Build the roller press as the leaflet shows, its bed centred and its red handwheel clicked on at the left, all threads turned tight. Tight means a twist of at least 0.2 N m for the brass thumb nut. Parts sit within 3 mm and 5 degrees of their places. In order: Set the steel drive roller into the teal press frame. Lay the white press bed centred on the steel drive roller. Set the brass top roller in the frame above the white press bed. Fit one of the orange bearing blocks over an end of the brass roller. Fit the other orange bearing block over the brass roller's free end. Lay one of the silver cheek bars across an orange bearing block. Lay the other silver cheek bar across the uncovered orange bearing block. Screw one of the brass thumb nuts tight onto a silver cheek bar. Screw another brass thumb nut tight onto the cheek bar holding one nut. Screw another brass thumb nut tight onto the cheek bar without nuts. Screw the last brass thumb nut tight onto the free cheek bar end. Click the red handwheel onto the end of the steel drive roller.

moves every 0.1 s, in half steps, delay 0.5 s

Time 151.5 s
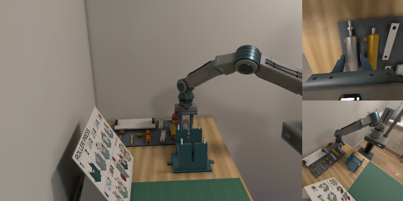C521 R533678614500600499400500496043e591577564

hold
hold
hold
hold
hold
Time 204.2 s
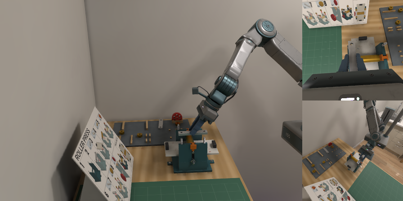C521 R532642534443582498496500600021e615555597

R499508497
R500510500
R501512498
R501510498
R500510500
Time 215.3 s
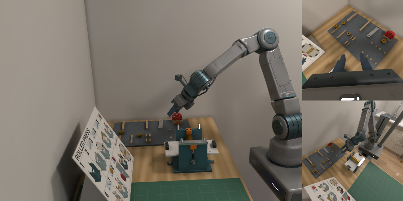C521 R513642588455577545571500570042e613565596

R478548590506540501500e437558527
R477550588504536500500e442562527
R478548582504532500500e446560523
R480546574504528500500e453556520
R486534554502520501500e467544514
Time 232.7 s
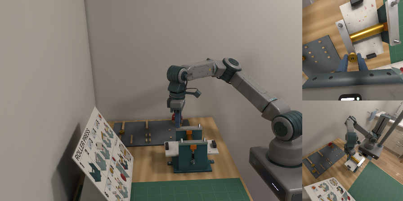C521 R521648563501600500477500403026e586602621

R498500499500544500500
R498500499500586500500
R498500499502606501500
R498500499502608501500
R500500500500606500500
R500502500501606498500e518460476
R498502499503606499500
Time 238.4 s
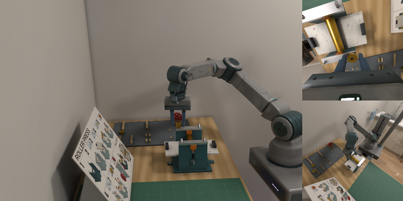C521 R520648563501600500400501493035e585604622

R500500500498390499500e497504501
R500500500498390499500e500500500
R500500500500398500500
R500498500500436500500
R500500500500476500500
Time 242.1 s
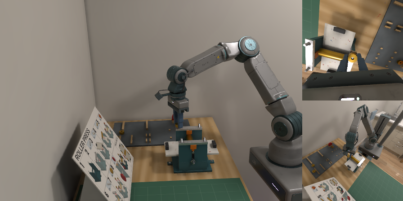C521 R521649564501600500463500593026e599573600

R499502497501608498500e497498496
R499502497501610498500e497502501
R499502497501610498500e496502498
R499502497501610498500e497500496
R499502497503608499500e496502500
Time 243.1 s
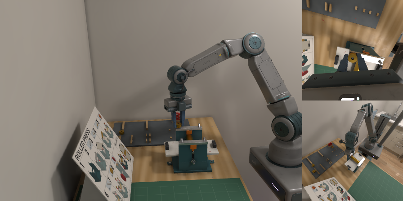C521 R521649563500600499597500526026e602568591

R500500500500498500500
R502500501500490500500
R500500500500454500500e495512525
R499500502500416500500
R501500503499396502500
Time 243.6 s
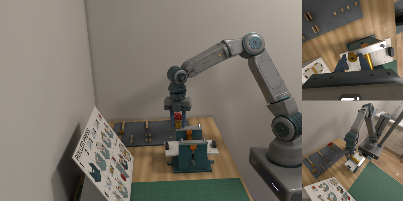C521 R520649563501600500597499477035e601568591

R500500500497390501500
R500500500498390499500e485538549
R499500502500390500500
R500500500499390502500
R501500498499390502500e483542543
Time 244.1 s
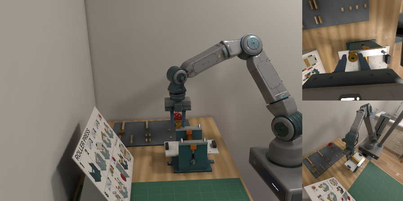C521 R520649563501600500600499509035e600570595

R500500500500392500500
R499500502500392500500
R500500500498390499500
R500500500498390499500e479548534
R500500500500392500500
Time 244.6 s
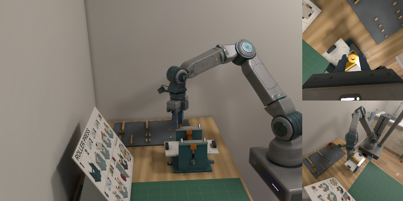C521 R520649563500600500536500593035e596581609

R500500500499392502500
R501500498498390499500e479548522
R500500500498390499500
R500500500500390500500
R500500500499390502500e479544514
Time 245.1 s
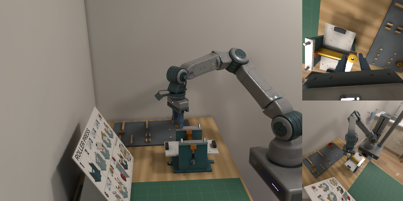C521 R520649563501600500441500581035e591593617

R500500500500392500500e486530508
R499500502500392500500e494514503
R500498500500390500500e501494498
R500500500500390500500
R500500500500390500500e500498500
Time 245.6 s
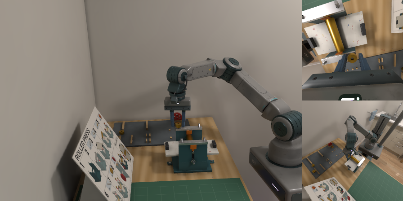C521 R520649563500600500400501503035e586602622

R501502498498390499500e503498499
R503500499500390500500e504494497
R500500500500398500500
R500498500500436500500
R500500500500476500500
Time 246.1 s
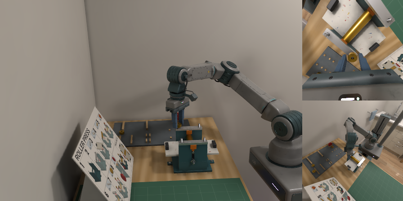C521 R520649563500600500444500417035e584607623

hold
R500500500
R500500500500500500480
R500500500
hold
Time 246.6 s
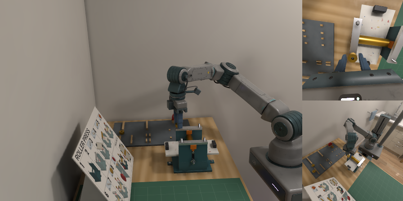C521 R520649563501600500529500404035e584608623

hold
hold
hold
R500500500500546500500
R500500500500590500500
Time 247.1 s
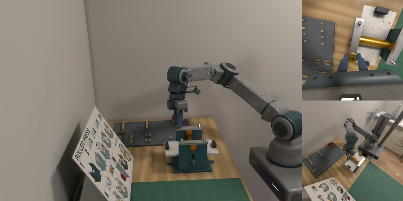C521 R520649563500600500530500404026e584608623

R500500500500608500500
R500500500500610500500
R500500500500610500500
R500500500501610498500
R501500498501610498500e517460477
R501502498501608498500
R499502497501608498500
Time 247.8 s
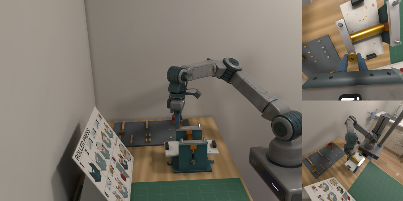C521 R520649563500600500459500409026e588599620

R499502497501604498500
R499502497501580498500
R499502497501554498500
R499502497501540498500
R499502497501536498500
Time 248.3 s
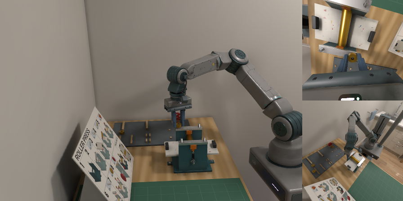C521 R520649563500600499401500485026e593588614

R499502497500534500500
R499502497500534500500
R499502497500536500500
R499502497500536500500
R499502497501534498500
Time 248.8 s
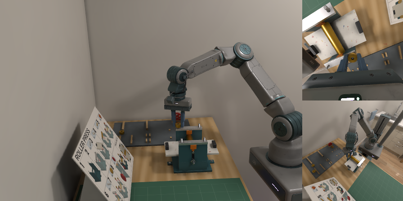C521 R521649564500600500406500535026e596582609

R499502497501534498500
R499502497500536500500
R499502497500540500500e501490489
R499502497500564500500
R499502497500592500500
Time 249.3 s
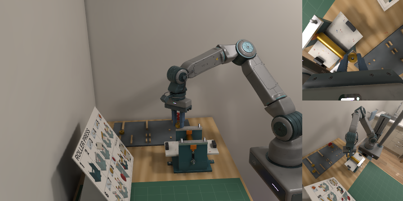C521 R521649564500600500425500566026e598577605

R499502497501606498500
R499504497501604498500
R499504497503580499500
R499504497503552499500
R499502497500538500500
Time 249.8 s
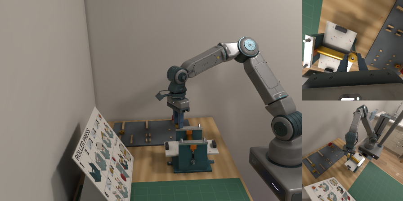C521 R521649564500600500461500592026e599574601

R499502497500536500500e496502503
R499502497500536500500e494508511
R499502497500540500500
R499502497500566500500e498502499
R499502497500592500500e496502503
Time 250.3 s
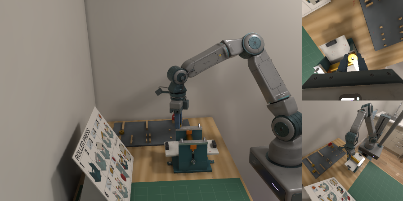C521 R521649564500600500535500594026e602567591

R499504497501606498500e496500500
R499504497501608498500e496500498
R499504497501610498500e497502501
R499504497501602498500e497502501
R499502497501564498500
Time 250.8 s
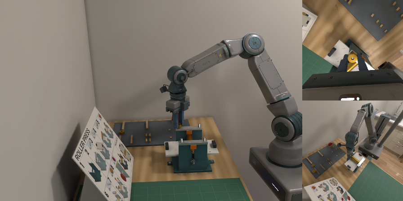C521 R521649564500600500573500569026e601568591

R499502497501524498510
R499502497501504498509
hold
hold
R502500501500492500500
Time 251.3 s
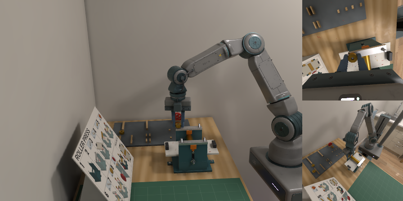C521 R520649563500600500598500482026e601568591

R500500500500456500500e495512525
R500500500497416501500
R498500504497396501500
R501500503500394500500
R500500500500394500500e488534543
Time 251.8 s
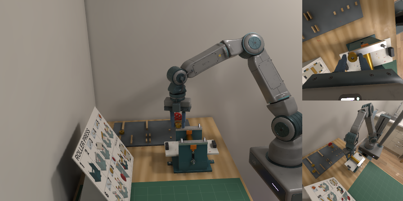C521 R520649563501600500597500478035e601568590

R500500500500394500500
R500500500497394501500
R500500500497394501500
R501500503500394500500e481544542
R500500500500392500500
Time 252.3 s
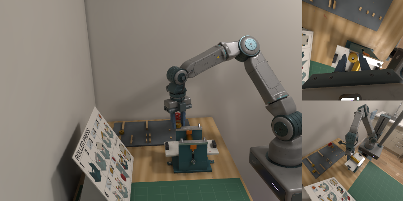C521 R520649563501600500584499554035e599573599

R501500498500392500500
R500500500499394502500
R500500500497394501500
R499500502498394499500e476550528
R500500500500394500500
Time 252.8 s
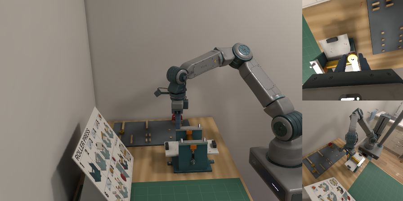C521 R520649563501600500502500600035e595583610

R500500500500398500500
R500500500500422500500
R500500500500450500500
R500500500500462500500
R500500500500464500500e492520507
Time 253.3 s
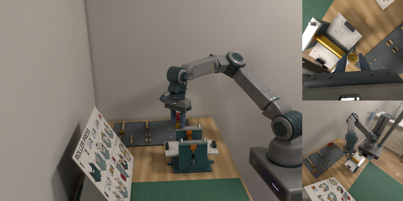C521 R520649563501600500418501557035e590595618

R500502500500466500500
R500500500500462500500
R500498500500436500500
R500500500500410500500e494512503
R500502500500396500500e497506501
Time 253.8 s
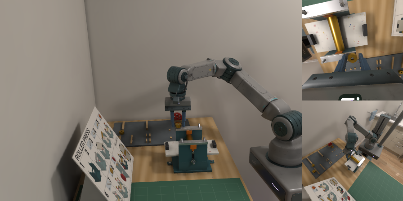C521 R520649563500600500400500499035e586603622

R503500499500394500500e503496499
R500500500498392499500e499504502
R500498500498400499500e501496498
R500500500500436500500
R500500500
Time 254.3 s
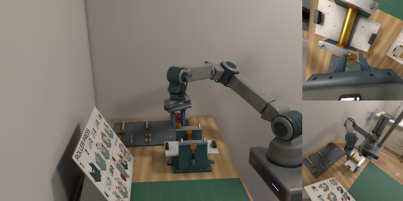C521 R520649563500600500421500438035e584606623

hold
hold
R501500498500500500480
hold
R500500500
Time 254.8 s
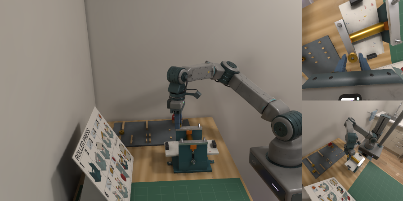C521 R521649563501600500478500403035e585606623

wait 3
R500500500500544500500
R500500500500588500500
R500500500500606500500
R501500498500606500500
R501500498500606500500
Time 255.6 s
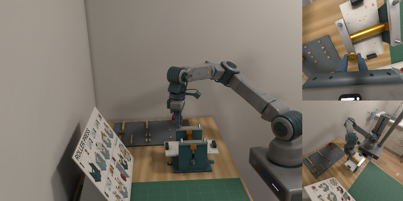C521 R520649563501600500478500403026e585606623

R501500498501606498500e517458477
R499500497501606498500
R499500497501608498500
R499500497501608498500
R499502497501606498500
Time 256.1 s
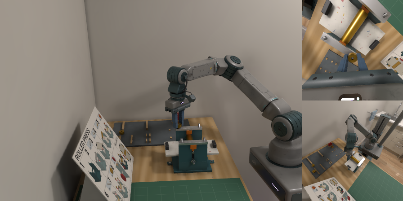C521 R520649563500600500420500440026e589598620

R499502497503606499500e514462467
R499502497503602499500
R499502497501578498500
R499502497500552500500
R499502497500538500500
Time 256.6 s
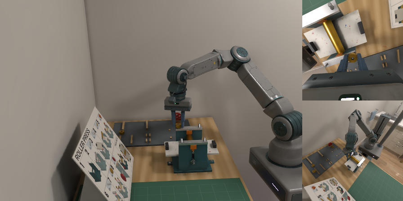C521 R521649564500600500406500533026e594586613

R499502497500534500500
R499502497500534500500
R499502497500538500500
R497502496500562500500
R497502496501590498500
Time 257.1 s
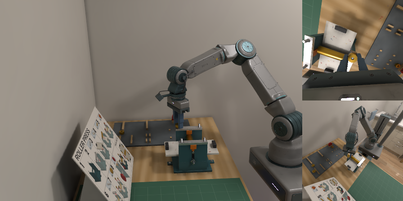C521 R521649564501600500460500592026e598577604

R497502496501604498500
R499502497503606499500
R499502497503606499500e504486472
R499502497503606499500e500496491
R499502497503606499500e497500496
